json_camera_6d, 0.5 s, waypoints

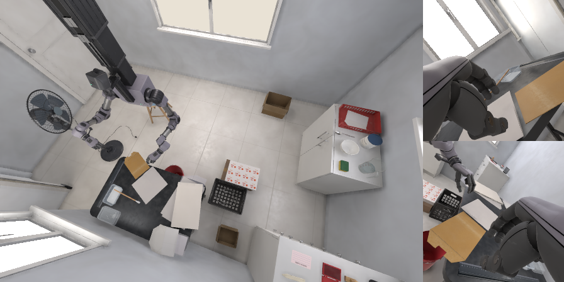R -1007 50 1464, 30 53 79, 76 37 -53, 30, tips 15 24 125, 23 70 125, 5 70 125, -11 40 66, -27 38 60. L -585 195 1521, -40 68 62, 64 -28 72, 40, tips 15 -19 124, 23 -75 126, 5 -75 126, -11 -40 66, -27 -38 60. Base. Camera 2296, -6 -39 -92
{"right": {"position": [-1.007, 0.050, 1.464], "rotation": [0.573, -0.767, 0.289, 0.761, 0.367, -0.535], "gripper": 0.030, "thumb": [0.015, 0.024, 0.125], "index": [0.023, 0.070, 0.125], "middle": [0.005, 0.070, 0.125], "ring": [-0.011, 0.040, 0.066], "little": [-0.027, 0.038, 0.060]}, "left": {"position": [-0.585, 0.195, 1.521], "rotation": [-0.657, -0.680, 0.324, 0.640, -0.276, 0.717], "gripper": 0.040, "thumb": [0.015, -0.019, 0.124], "index": [0.023, -0.075, 0.126], "middle": [0.005, -0.075, 0.126], "ring": [-0.011, -0.040, 0.066], "little": [-0.027, -0.038, 0.060]}, "base": [0.000, 0.000, 0.000]}

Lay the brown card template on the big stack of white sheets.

{"right": {"position": [-1.007, 0.051, 1.463], "rotation": [0.573, -0.767, 0.289, 0.761, 0.367, -0.535], "gripper": 0.030, "thumb": [0.015, 0.024, 0.125], "index": [0.022, 0.070, 0.125], "middle": [0.005, 0.070, 0.125], "ring": [-0.011, 0.040, 0.067], "little": [-0.027, 0.038, 0.060]}, "left": {"position": [-0.585, 0.196, 1.521], "rotation": [-0.657, -0.680, 0.325, 0.640, -0.276, 0.717], "gripper": 0.040, "thumb": [0.015, -0.019, 0.124], "index": [0.023, -0.075, 0.126], "middle": [0.005, -0.075, 0.125], "ring": [-0.012, -0.040, 0.065], "little": [-0.027, -0.038, 0.059]}, "base": [-0.062, -0.095, 0.030]}
